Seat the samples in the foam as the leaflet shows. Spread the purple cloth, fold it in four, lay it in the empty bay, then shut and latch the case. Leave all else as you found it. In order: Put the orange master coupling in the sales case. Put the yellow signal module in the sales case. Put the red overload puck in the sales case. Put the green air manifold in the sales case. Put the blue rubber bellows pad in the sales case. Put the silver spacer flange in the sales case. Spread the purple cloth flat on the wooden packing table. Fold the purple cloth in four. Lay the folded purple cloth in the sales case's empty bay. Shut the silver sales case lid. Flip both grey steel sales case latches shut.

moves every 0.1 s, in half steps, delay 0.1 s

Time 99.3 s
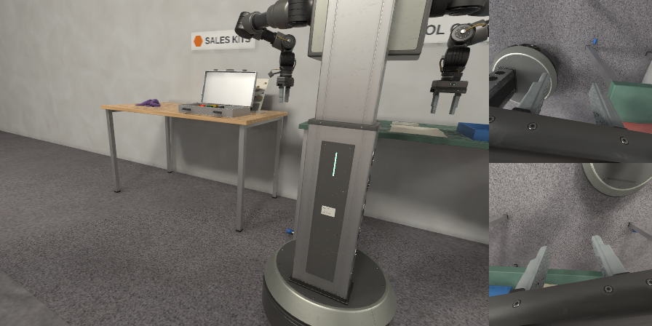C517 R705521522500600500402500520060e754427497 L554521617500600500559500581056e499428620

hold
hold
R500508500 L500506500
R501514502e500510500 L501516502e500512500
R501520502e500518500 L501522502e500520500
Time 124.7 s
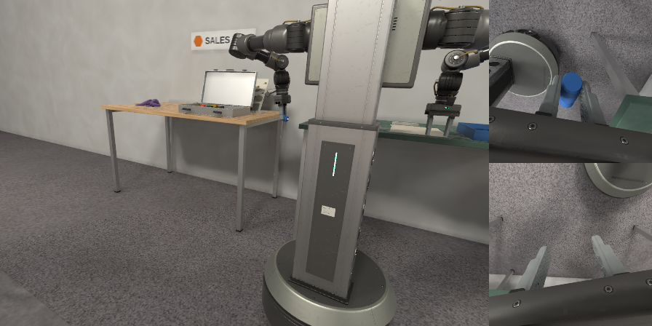C517 R705543523500600500402500520060e754451497 L555542616511599492558500582025e492453615

R500458500e500454500 L500456500e500454500
R500456500e500452500 L500456500e500452500
R500454500e500450500 L499454498e500452500
R500454500e500452500 L500456500e500452500
R500460500e500456500 L500460500e501456502
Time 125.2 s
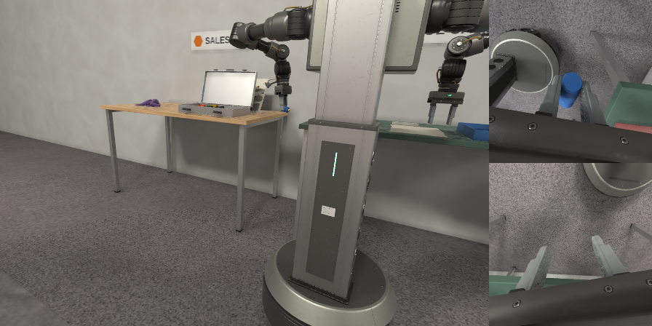C517 R705530523500600500402500520060e754438497 L555530616511599492558500582025e491440615

R500468500e500462500 L500468500e504458503
R500476500e500470500 L502476499e502466504
R500482500e500478500 L502482499e501476502
R500490500e500486500 L500488500e499490498
Le497494499
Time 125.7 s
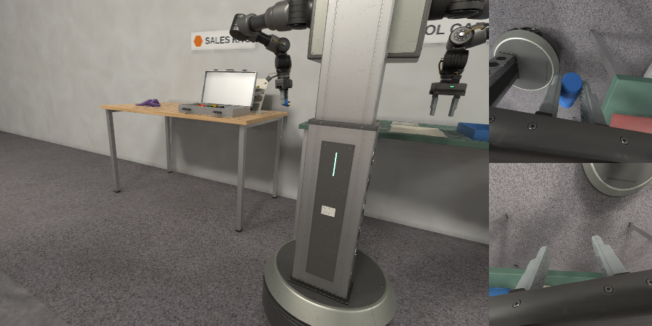C517 R705523523500600500402500520060e754430497 L555523616511599492558500582025e492431615

hold
L500500500
hold
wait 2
B500500503
B500500508
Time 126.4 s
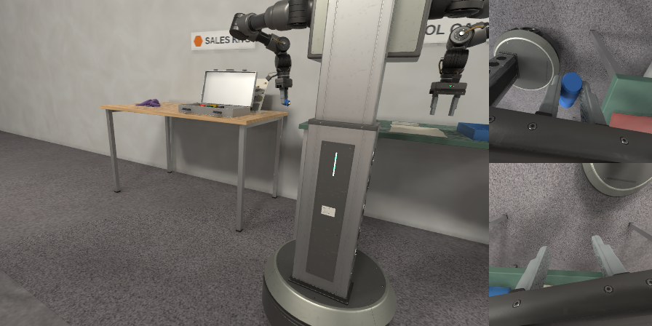C517 R705523523500600500402500520060e754429497 L555522616511599492558500582025e492430615

B500500515
R499500498 B500500521
R498500501 B500500527
L497500499 B500500533
B500500539
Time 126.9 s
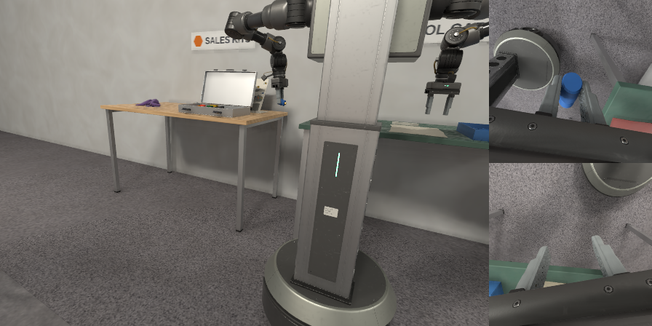C517 R703522529500600500401500514060e753429507 L548522613512599493553500585025e485430608

B500500545
B500500549
B500500554
B500500559
L498502499 B501500564
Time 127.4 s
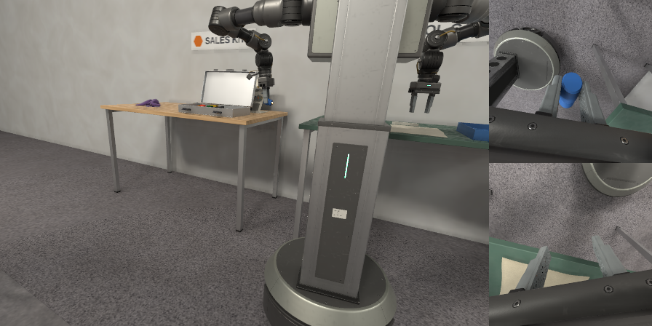C517 R695522547500600499400500497060e748429533 L527522603513599495537500593025e466430587

B501500568
B500500572
B500500574
B500500578
R500502500 B501500580
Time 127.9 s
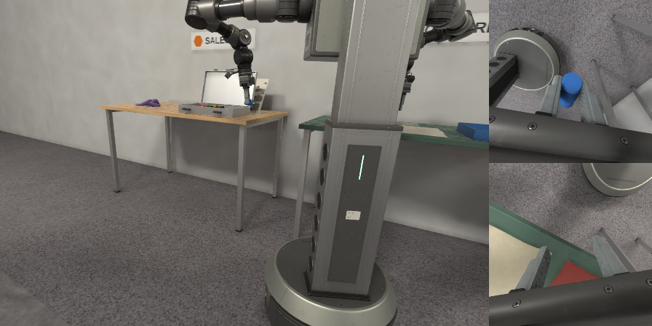C517 R678522570500600499404500472060e733429571 L501522581514599498512500599025e446430550

B501500582
B500500583
B500500585
B500500586
B501500585
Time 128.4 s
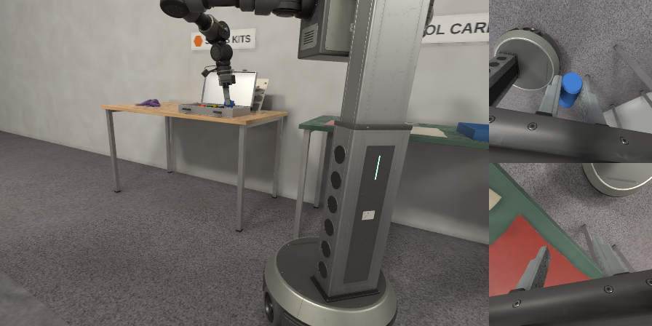C517 R650523591500600499418500443060e702429608 L478522547514599503481500598025e435430500

R500502500 B501500586
B500500585
B500500585
B500500582
R501500498 B501500580
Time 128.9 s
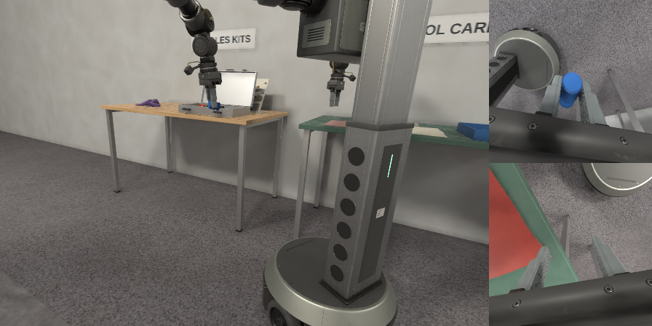C517 R615523603500600500440500420060e660429635 L467522507512599507451500587025e441430449

B501500578
B500500575
B500500572
B500500567
B500500563
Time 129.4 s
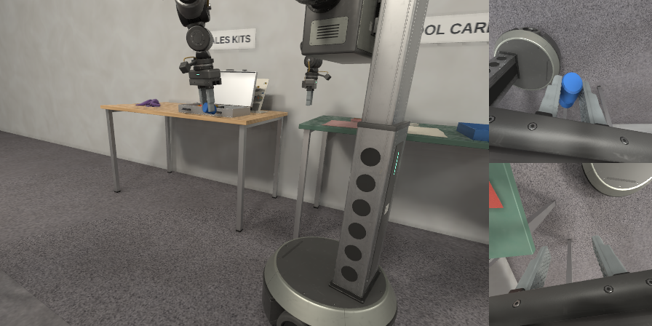C517 R583522603501600500465500406060e616429647 L468522469510599510428500569025e460430406

B500500559
B501499553
B501499549
L501502502 B500499543
R503502501 L501502502 B500499538
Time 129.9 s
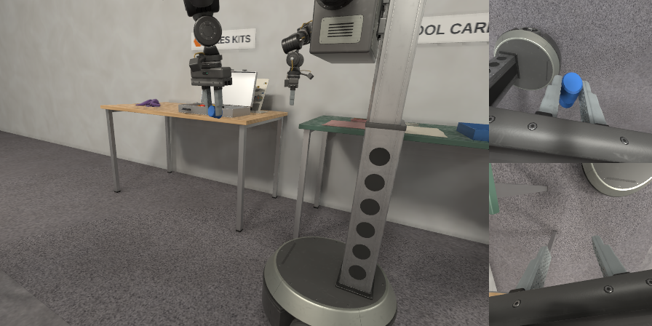C517 R560522597501600500486500401060e582429648 L476522442507599512415500552025e481430378

B500499532
B500499526
B500499520
L499502503 B500499513
B500499508
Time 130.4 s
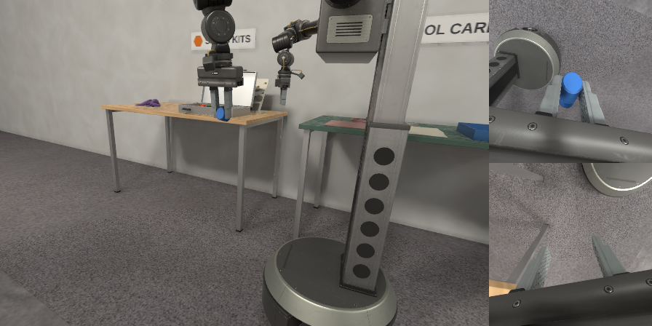C517 R548522592501600500497500400060e565429645 L483522428506599513409500542025e495430366

R502502501
hold
hold
hold
hold
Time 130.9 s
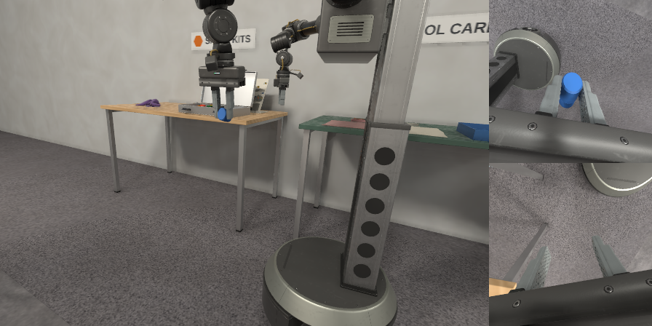C517 R547522592500600500499500400060e563429644 L484522427506599513409500541025e497430365

B501500500
B503500499
B506500498
B510500498
B514500498
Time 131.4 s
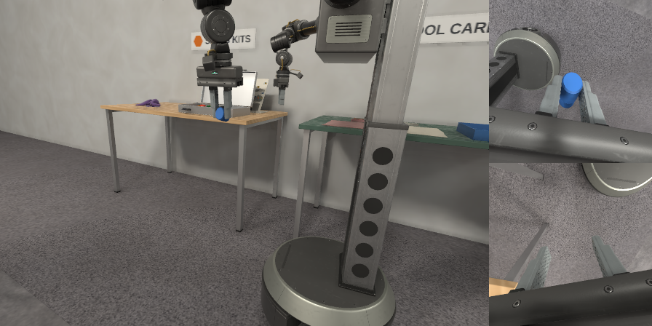C517 R546522593500600500498500400060e563429645 L482522428506599513409500542025e495430366

B519500498
B522500498
B525500498
B529500496
B532500495
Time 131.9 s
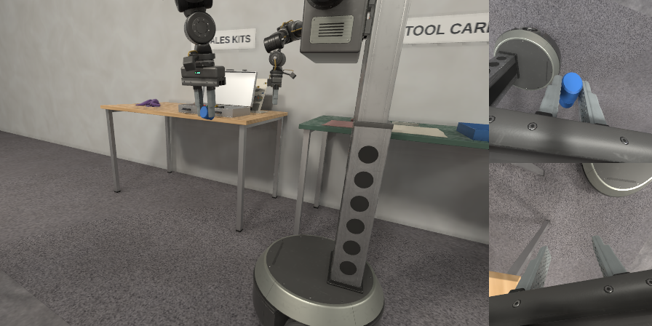C517 R538522598500600500495500400060e557429650 L469522436506599513410500544025e482430372

B536500494
B539500493
B542500492
B545500491
B549500489
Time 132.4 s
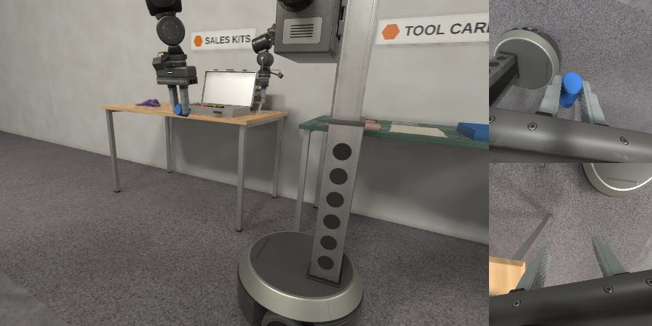C517 R523522609500600500491500400060e544429659 L448522448507599512412500548025e459430384

B552500487
B554500486
B557500485
B560500483
B561500482
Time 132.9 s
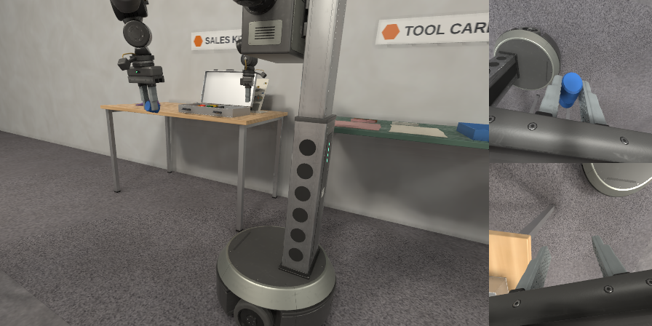C517 R502522624500600500486500401060e527429672 L419522468507599512415500552025e428430402

B563500481
B566500480
B567499479
L499502503 B569499478
B571499479
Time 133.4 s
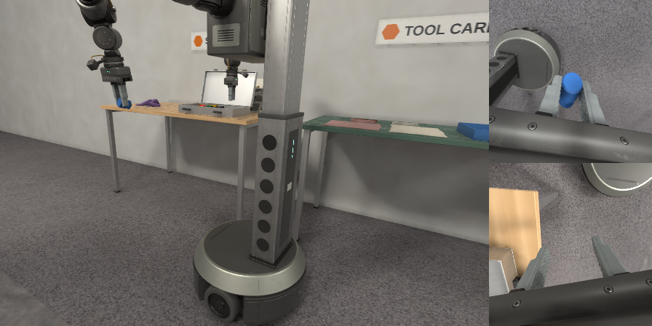C517 R480522643501600500479500402060e507429690 L385522494508599511419500558025e390430428

B573499479
B573499478
B575499478
B576499478
B575499478
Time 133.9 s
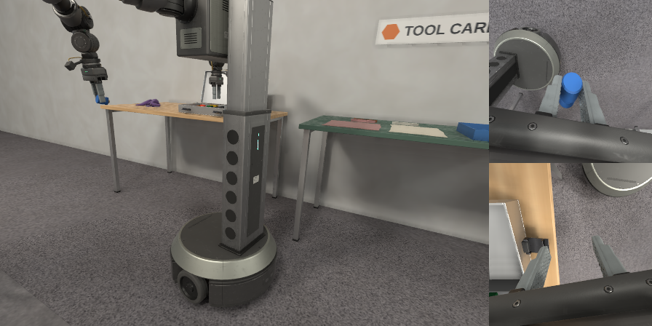C517 R455522668500600500471500404060e487429712 L349522526509599511423500564025e349430460

R503502501 B577499477
B576498477
B577498477
B577498478
B576499479
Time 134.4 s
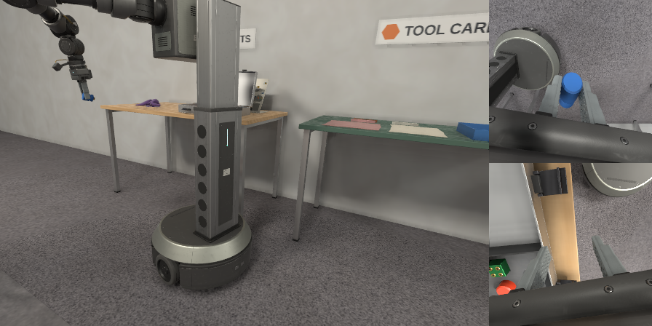C517 R432522695500600500463500407060e468429736 L315522563510599510429500571025e308430497

B576499479
B575498478
B575498477
B573499480
B573499481
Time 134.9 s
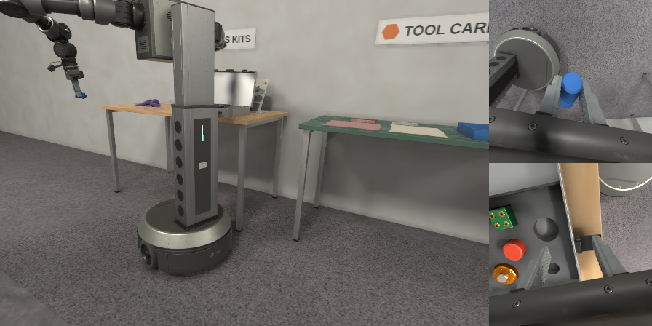C517 R412522724500600500456500410060e451429762 L284522602511599509435500576025e272430537

B570499479
B569499480
B568499481
B566499480
B564499481
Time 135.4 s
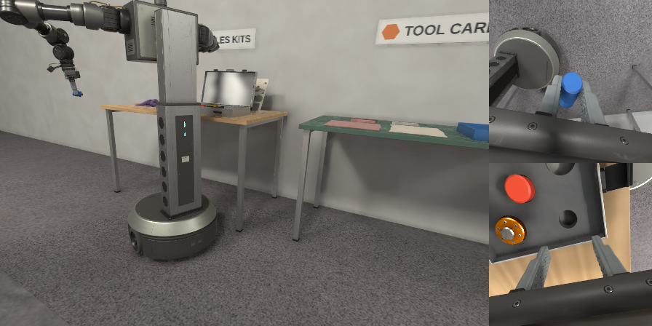C517 R395522752500600500449500414060e436429787 L258522639511599508441500581025e242430575

R500502500 B562499482
B558499483
L501500496 B557499484
B554499485
B550499486
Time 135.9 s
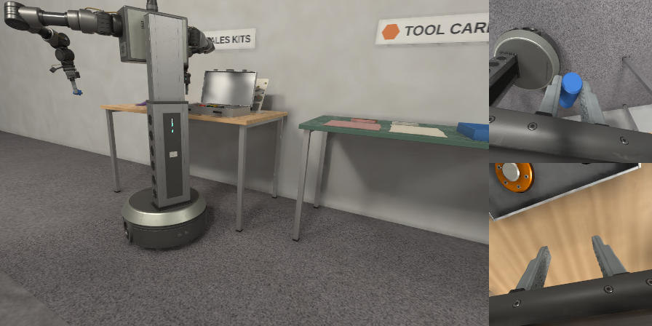C517 R382522777500600500444500417060e426429809 L239522673512599507446500584025e217430611

B548499486
B545499488
B542499489
B539499490
B535499491
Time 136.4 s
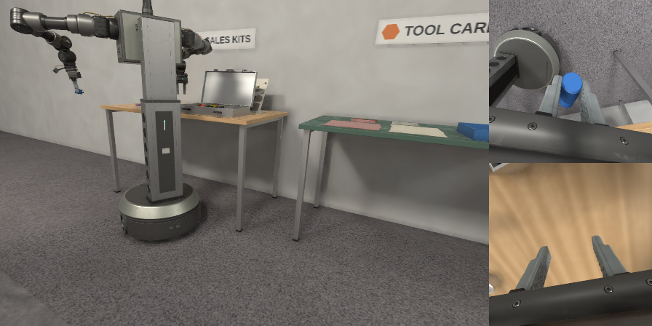C517 R374522796500600500440500420060e419429827 L225522700512599507451500587025e200430640

B531499492
B528499493
B525500495
B521500496
B517500495
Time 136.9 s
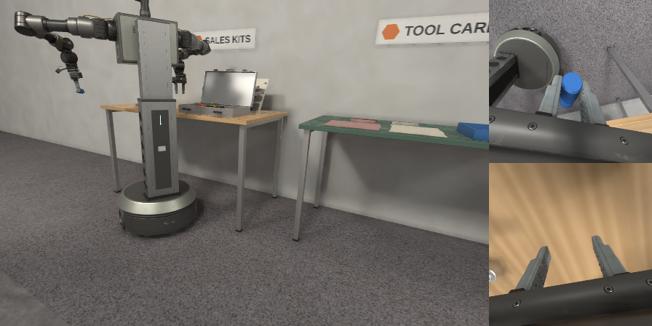C517 R369522809500600500437500422060e414429839 L217522717512599506453500588025e190430659

L501502498 B513500495
B510500496
B506500497
hold
hold
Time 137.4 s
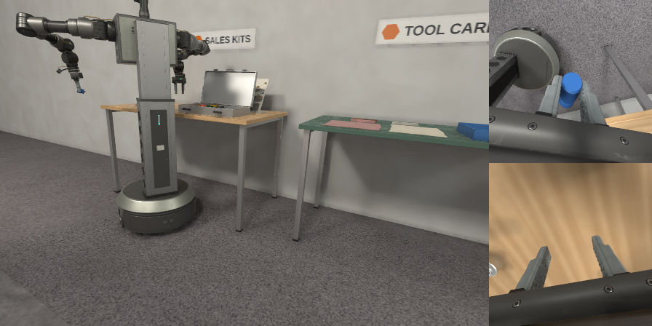C517 R367522814500600500437500423060e412429844 L215522724512599506454500589025e186430667

hold
R479500488500462500500 L529502525504498491500 B500500500
R457500477500422500500 L557504555510498483500
R444500472500406500500e408492513 L566506569513498478500
R444500472500406500500e401478508 L565506568512498476500
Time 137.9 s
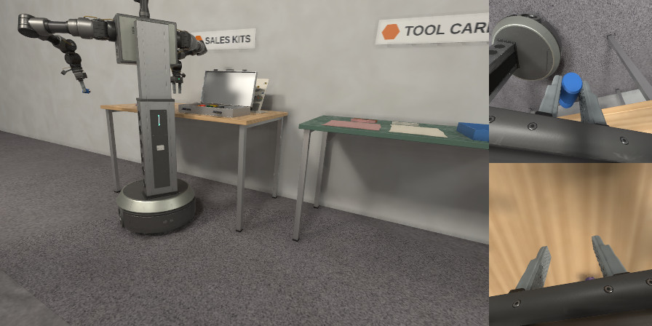C517 R362522810500600500468500405060e406429846 L222522731520597511453500589025e185431671

R446496472500406500500e406482502 L566504566512496476500
R449496471500406500500e418494498 L567502565513496478500
R449498471500406500500e426500497 L568500563513498478500
R448498473499408502500e424500490 L568500567513498478500
R448500470500408500500e428500491 L568504567513496478500
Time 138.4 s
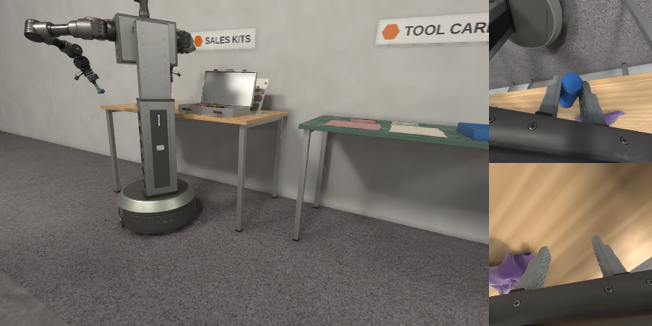C517 R347521803500600500553500415060e382427846 L240523748539589522451500587025e185435683

R446500472500406500500e423484485 L566502566513496478500
R446498472500406500500e422476479 L564500565515496479500
R448498470500406500500e429482479 L562500561515496479500
R448498470499406502500e441492480 L540500538508498486500
R451500473499412502500 L516500516
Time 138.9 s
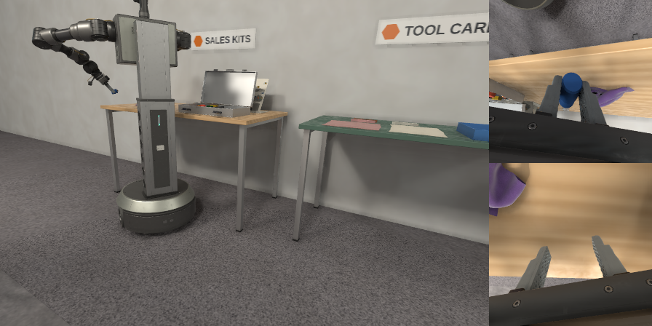C517 R333520795500600501599500485060e361424842 L257523764554577532449500586025e186443695

R470500484500444500500
R490500493500480500500 L500502500503500500500
hold
hold
hold
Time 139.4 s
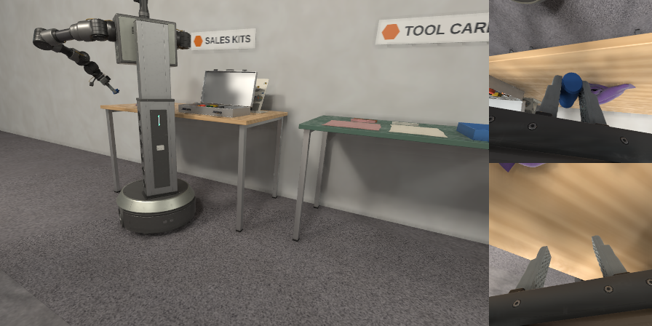C517 R327520792500600500598500519060e354424839 L257523765555576533449500586025e186444696

hold
hold
R503502500
hold
hold
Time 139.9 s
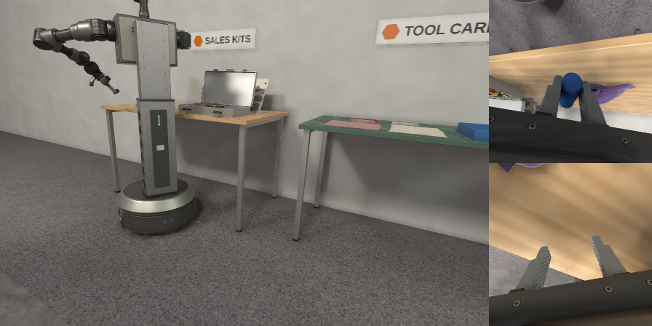C517 R328520792500600500598500519060e354424839 L257523765555576533449500586025e186444696

hold
hold
B500500498
B499500494
B498500486
B498500478
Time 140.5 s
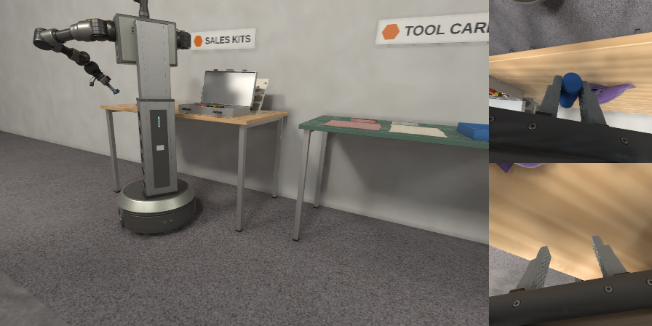C517 R328520792500600500598500518060e355424839 L258523766555576533449500586025e186444697

R503502499 B497500471
B496500465
B495500458
R503502499 L503502499 B494500451
B493500446
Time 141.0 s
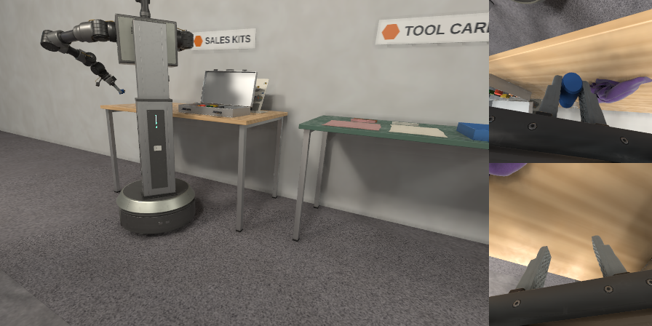C517 R339520792500600500600500507060e372424835 L266523774559576526459500591025e187444713

B493500440
L502500501 B493500435
B492501430
B491501426
B491501424
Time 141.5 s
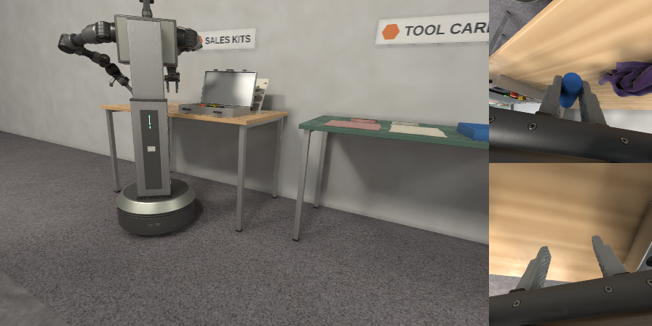C517 R362520787500600500599500484060e403424822 L286523786563576512481500598025e195444746

R502502498 B491501421
B490501419
B490501415
B490501415
B490501414
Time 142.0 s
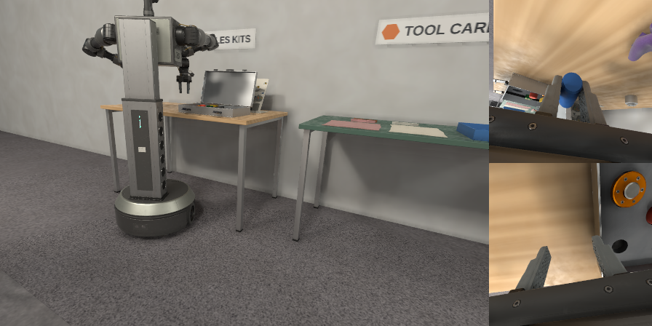C517 R388520773500600500589500455060e437424794 L315523795564576493511500599025e217444783

B490501416
B490501417
B490501419
B491501421
B491501423
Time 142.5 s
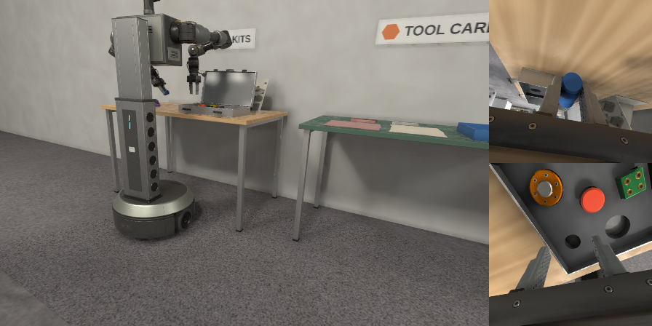C517 R409520751500600500571500430060e463424756 L347523794559576473542500591025e250444814

B492501428
B492501431
B492501436
B493501440
B494501447
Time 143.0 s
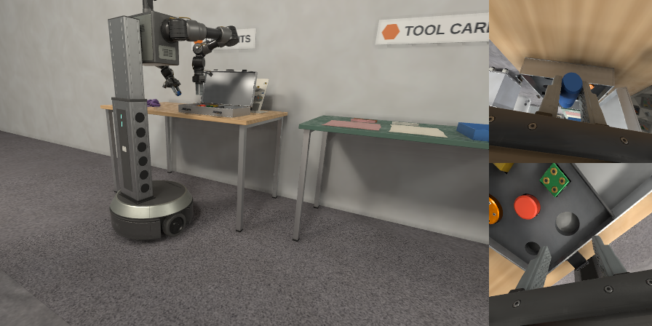C517 R422520728500600500549500413060e475424718 L374523786549576458565500576025e285444831

B495500453
R498502501 B495500458
B496500465
B497500472
L497502500 B498500479
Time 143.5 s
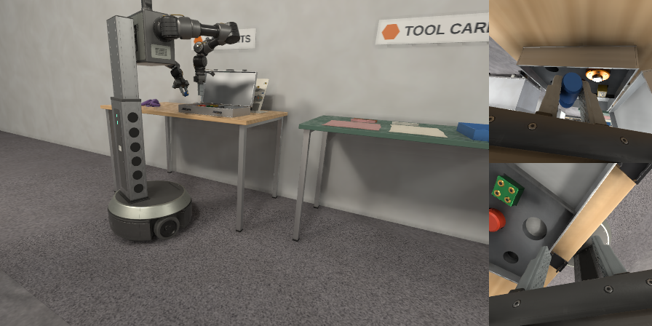C517 R426520712500600500534500406060e476424693 L388523777541577451577500564025e309444837

R500502503 B498500486
L499502501
hold
hold
hold
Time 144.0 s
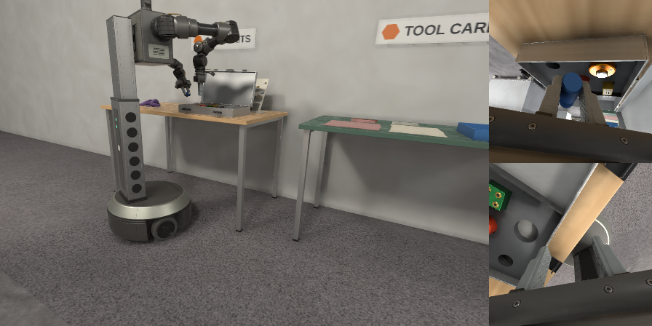C517 R426520708500600500530500404060e476424686 L392523774539576449579500561025e315444837

hold
hold
R497494527516492506500 L524500476490500491500
R493486556532484512500 L547498453478500483500
R494482564538482515500 L558498441475500480500
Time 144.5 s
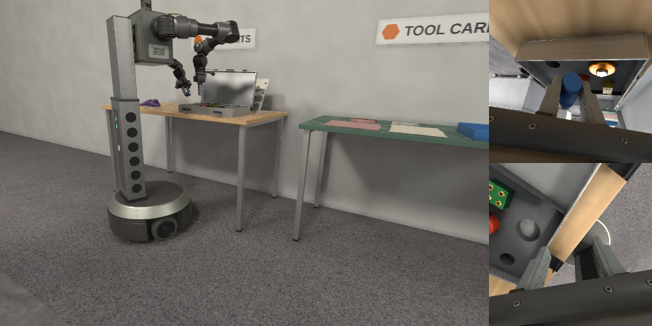C517 R426519710498600504532505405060e477424685 L393523773541574447579499561025e315446837

R494480564539482516500 L559496443475500480500
R494480564541482518500 L556496443473500479500
R492478566539482519500 L556494443473500479500e532550483
R491478564538482520500 L556496446473500479500e536548481
R489478563537482522500 L552496450475500480500
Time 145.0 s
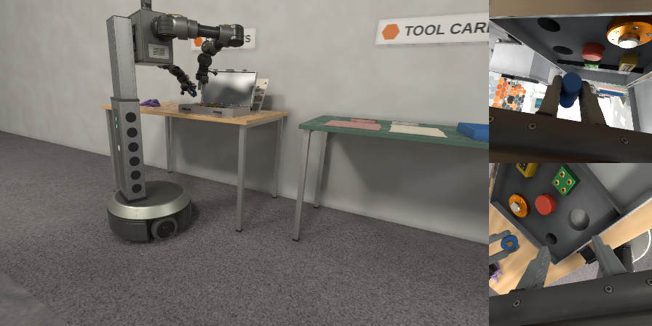C517 R424513727480591536543541420060e484433666 L408522757552551432580500561025e323459833

R492476563535482523500 L532498467484498488500
R493476558534482522500
R495486536522488514500
R496496513510496506500
hold
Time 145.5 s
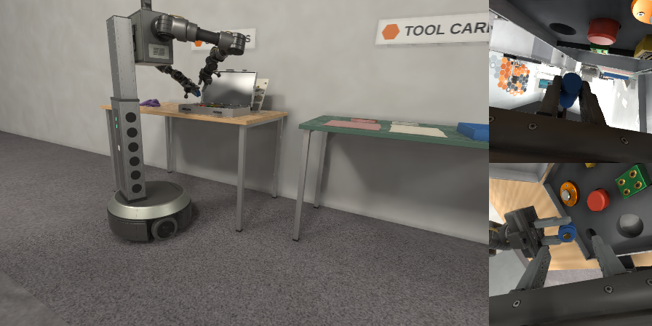C517 R422508742458573555544569442060e486445654 L416521750557538427579500561025e327466830

hold
hold
hold
R488516513e495506520
R478532528e491518537 L500502500
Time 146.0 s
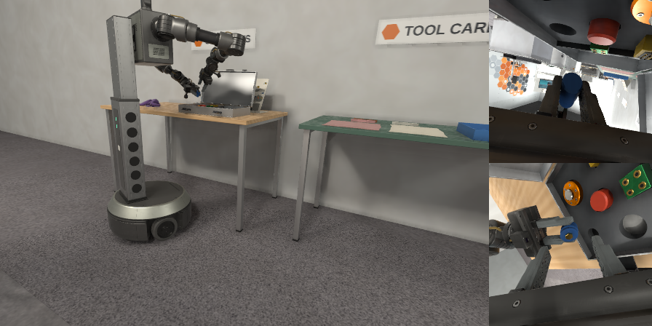C517 R422508742458572556543570443060e486446653 L416521750557537427579500561025e327466830

R476538533
R481536531
R483530522
R487524515
R493514507
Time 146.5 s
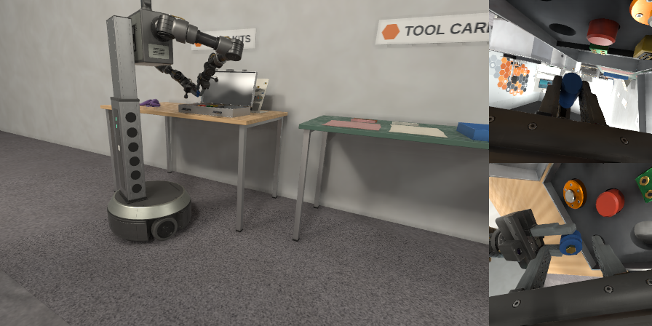C517 R417516749458572556543570443060e483452662 L416521751557537427579500561025e327466830

hold
hold
R500502500500500500464
hold
hold
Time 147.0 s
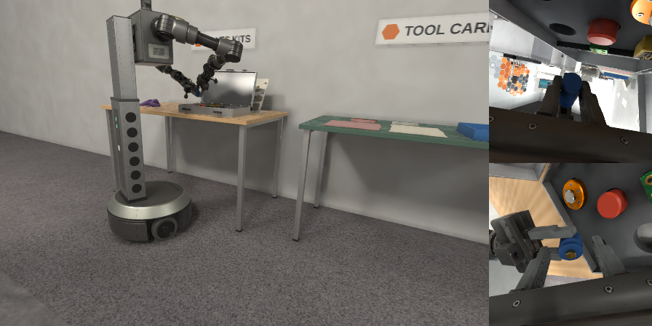C517 R416517750458572556543570443060e482454663 L416521750557537427579500561025e327466830

hold
hold
hold
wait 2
R500500500500500500495 L500502500500500500524
hold
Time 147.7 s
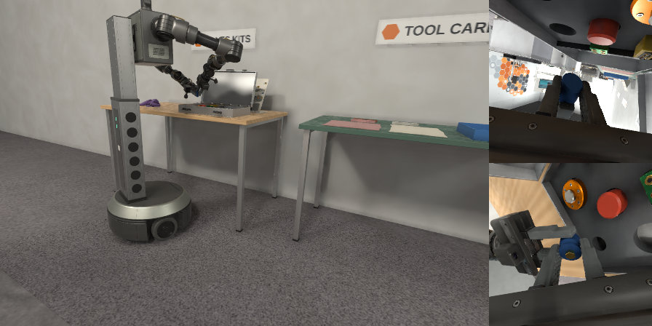C517 R416517750458572556543570443028e482454663 L416521750557538427579500561026e327466830

hold
hold
hold
hold
L491496510
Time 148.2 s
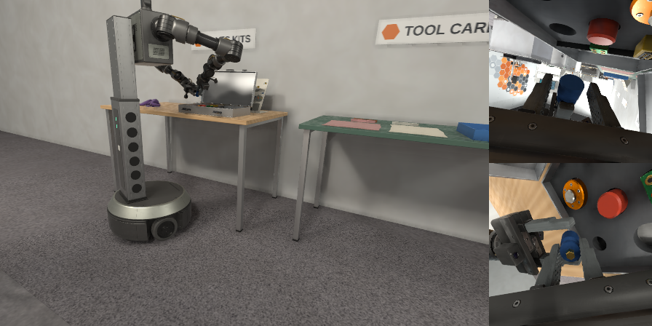C517 R416517750458572556543570443025e482454663 L416521751557538427579500561050e327466830

L475486531
L462480549501500501500
L455482556507500504500
L447492565518496513500
L437504580531492528500
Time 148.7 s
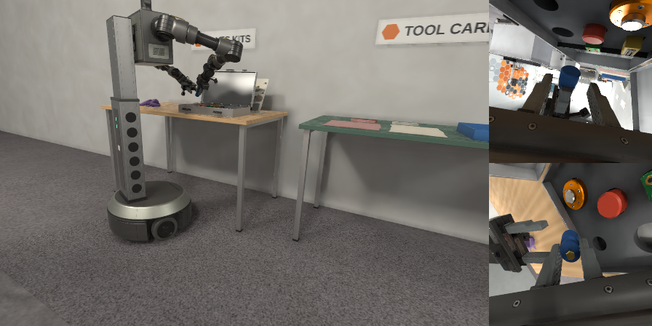C517 R416517751458572556543570443025e482454663 L407517761556542429579499562050e318460834

R494506497493508496500 L427512593542488537500e454418518
R484508497478524486500 L423516598546486541500e468416515
R476510497468534479500 L428516602545486543500
R474510499465538479500 L435514609541484542500
R474510496462538482500 L451514612535480536526
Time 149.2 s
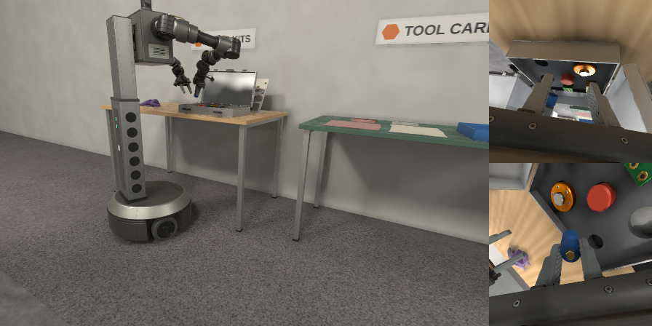C517 R412519750475584549538555425025e479448676 L389519787542580458571500571050e307441838

R477510493461538484500 L468512611529478534500
R475514491461538487500 L485508613523474531500
R475518491461536489500 L501506613519472527500
R475524491463534494500e425478578 L515506615515468522500e547476502
R474532490467532495500e429482565 L524506618512466519500
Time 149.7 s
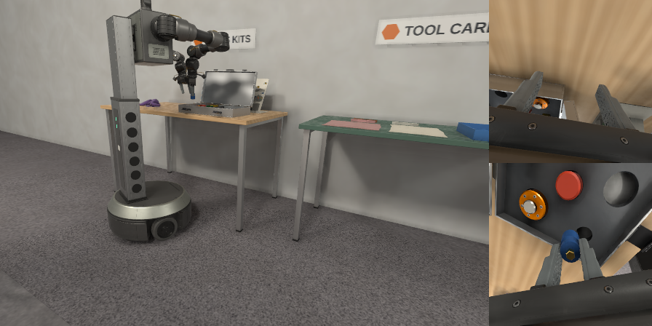C517 R405522748497598521513521403025e461436706 L383521816524596484553501585076e310433838

R475546491473526497500e439494550 L527506617509466516500
R474558493476522500500 L527504617508468518500
R481548497483516501500 L526504615508468518500
R491524498492508500500 L529504614505466518500
R500508497 L526506609505468518500
